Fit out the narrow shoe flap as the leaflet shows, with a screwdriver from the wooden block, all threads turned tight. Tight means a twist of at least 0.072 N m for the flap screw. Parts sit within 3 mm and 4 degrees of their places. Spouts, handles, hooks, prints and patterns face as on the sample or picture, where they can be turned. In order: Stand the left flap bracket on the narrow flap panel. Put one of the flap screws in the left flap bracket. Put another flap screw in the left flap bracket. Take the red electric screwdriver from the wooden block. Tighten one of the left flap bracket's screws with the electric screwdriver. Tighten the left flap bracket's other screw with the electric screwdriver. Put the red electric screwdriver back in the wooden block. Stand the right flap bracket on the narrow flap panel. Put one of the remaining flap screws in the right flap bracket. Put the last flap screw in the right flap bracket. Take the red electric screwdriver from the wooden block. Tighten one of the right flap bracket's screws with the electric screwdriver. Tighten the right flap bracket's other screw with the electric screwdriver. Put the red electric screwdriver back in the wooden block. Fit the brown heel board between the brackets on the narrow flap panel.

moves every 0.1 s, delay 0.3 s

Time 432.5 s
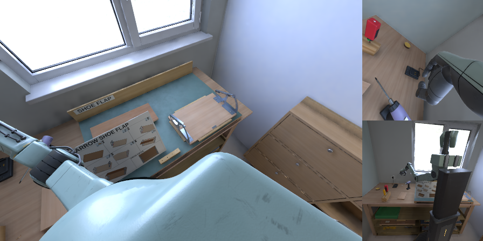C555 R302629306489598514406494467007t523538629i524575631m508552589r487548579e407608279 E448555

hold
hold
hold
hold
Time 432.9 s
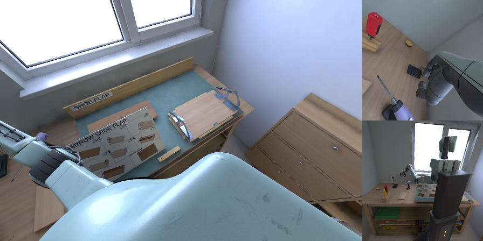C555 R302627306489598514406494467007t523538629i524575631m508552589r487548579e407606279 E448555

hold
Ri500500501m500500501
Rt500494508i499508510m499501510
Rt500481517i498525518m498509532
Rt499462519i502541516m498539553
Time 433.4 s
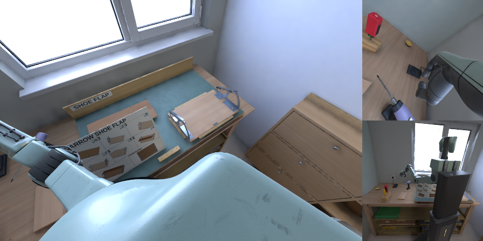C555 R302627306489598514406494467007t523538629i524575631m508552589r487548579e407606279 E448555

Rt500458511i504540507m500566548
Rt499470503i507523500m501556527
Rt498486499i506509499m502539507
Rt497494498m501516500
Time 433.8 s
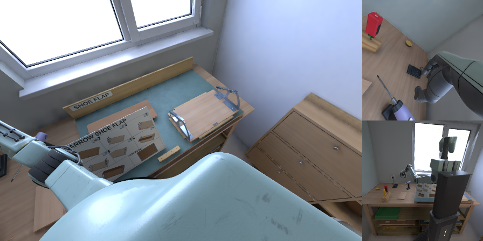C555 R302627306489598514406494467061t522511648i523609651m506572635r487548579e407606279 E448555

Ri502501500
hold
Rt500499500
E507499
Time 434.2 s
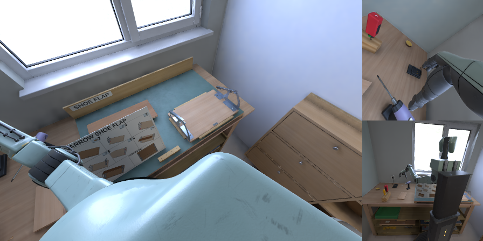C555 R302627306489598514406494467115t520488648i530625649m508624650r487548579e407606279 E448555

E530497
E562495
E590492
E602491
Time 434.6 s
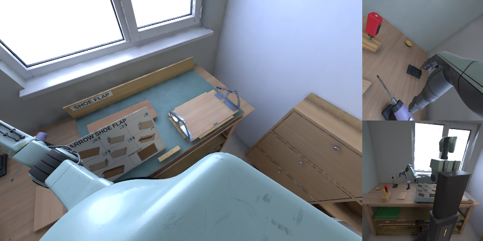C555 R303627309489598514405494468115t519486647i530625649m508626650r487548579e407606281 E449555

E593492
E565494
hold
hold
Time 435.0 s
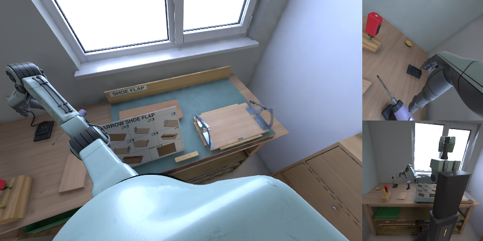C553 R345628375495598517400494505115t519487647i530625649m508626650r487548579e432606311 E471553

hold
hold
hold
hold
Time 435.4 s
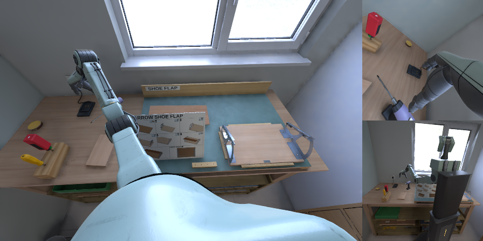C553 R371628399498598518403494522115t519487647i530625649m508626650r487548579e446607321 E480552

R493500493499499500500t500501500m500499500
R484500486498498500500t500504501i500496501m500495500
R475500478498496499500t500507501i500493501m500492500
R468500472498495499500t500509501i500490500m500490500
R465500468497496499500t500511500i500490499m501489500
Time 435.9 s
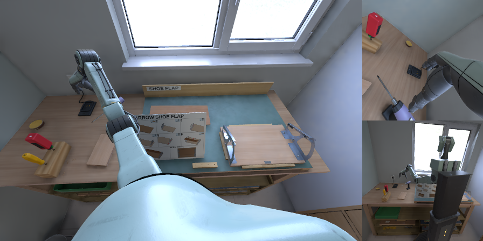C553 R369628397498599517402494521115t520488648i530625649m508625650r487548579e444606320 E480552

R464501466496495499500t500511500i500490499m501489500
R464501464497495500500t500511500i500490500m500489500
R464500464497495500500t500511500m500489500
R465500463497495500500t500506500i500494500m500495500
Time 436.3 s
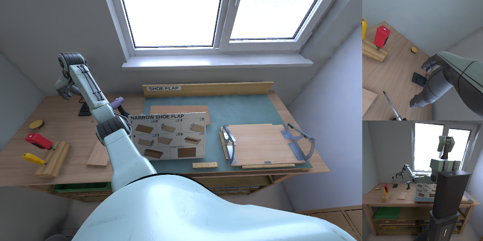C553 R355628384498599512401497514094t520499649i530612650m508612650r487548579e436603315 E480552

R465500462497495500500t500504500i500495500m500496500
R466501462497495500500t500501500i500499500m500499500
R467500462497495500500t500506500i500497500m500496500r500500498
R468500462497495500500t500502500i501499500m500499500r500500501
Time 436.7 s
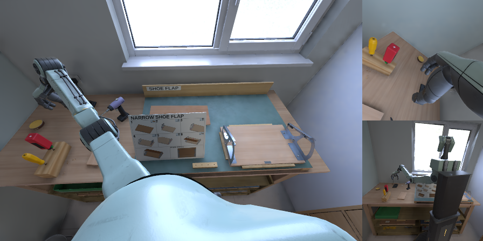C553 R339629368498600508400498507073t520510649i530603650m508602650r487548579e427600309 E480552

R470502461498496500500t500503500i500497500m500498500r500500501
R475505464498496500500t500499500i501500500m500501500
R480509468498496500500
R486509477498497499500
